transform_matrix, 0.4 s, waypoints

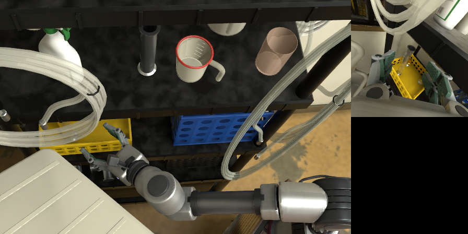R 889 184 365, 90 -7 -43, -2 -99 11, 75. Camera 592 395 1458, 16 -34 -93, -78 -62 9
matrix: 0.436 -0.019 0.900 0.889 0.094 -0.993 -0.066 0.184 0.895 0.114 -0.432 0.365; gripper: 0.075

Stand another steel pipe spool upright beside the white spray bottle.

matrix: 0.406 -0.126 0.905 0.940 0.011 -0.990 -0.143 0.186 0.914 0.068 -0.401 0.273; gripper: 0.084
